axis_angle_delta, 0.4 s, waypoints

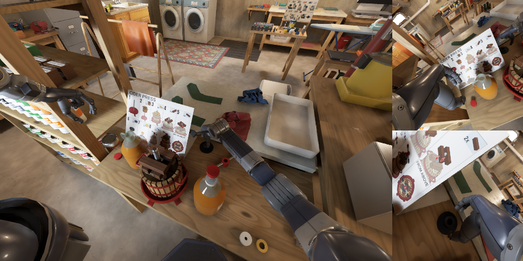R 632 17 851, -1 0 -100, 94 33 -1, 61, tips 15 9 124, 24 85 126, 6 85 125, -10 41 66, -21 39 59. L 480 470 1121, -2 -14 -99, -95 30 -3, 37, tips 15 -21 124, 24 -73 126, 6 -73 125, -10 -40 66, -21 -39 60. Base. Camera 113 11 1493, 67 8 -74, 12 -99 0

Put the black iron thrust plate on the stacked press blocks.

right position: 1.5 -0.7 -1.6; rotation: 0.34 -0.94 0.10 0.4; gripper: 6.2; thumb: 0.0 -0.1 0.0; index: 0.0 0.0 0.0; middle: 0.0 0.0 0.0; ring: 0.0 0.0 -0.1; little: 0.0 0.0 -0.1
left position: 0.0 0.0 0.0; gripper: 3.7; thumb: 0.0 0.0 0.0; index: 0.0 0.1 0.0; middle: 0.0 0.1 0.0; ring: 0.0 0.0 -0.1; little: 0.0 0.0 0.0
base: 0.0 0.0 0.0
